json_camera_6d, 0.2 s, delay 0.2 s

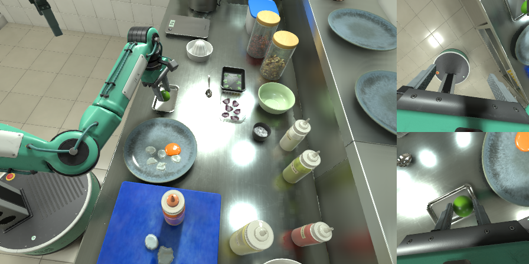R -127 -142 790, 16 62 77, -40 75 -52, 42. L -417 -313 601, -7 53 84, 62 68 -38, 110. Camera 672, 7 -53 -84
{"right": {"position": [-0.127, -0.142, 0.790], "rotation": [0.904, 0.226, -0.364, -0.398, 0.754, -0.522], "gripper": 0.042}, "left": {"position": [-0.417, -0.313, 0.601], "rotation": [0.781, -0.496, 0.380, 0.621, 0.685, -0.382], "gripper": 0.110}}

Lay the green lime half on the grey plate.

{"right": {"position": [-0.135, -0.079, 0.749], "rotation": [0.977, 0.006, -0.211, -0.124, 0.825, -0.552], "gripper": 0.039}, "left": {"position": [-0.417, -0.313, 0.601], "rotation": [0.781, -0.497, 0.379, 0.621, 0.684, -0.383], "gripper": 0.110}}
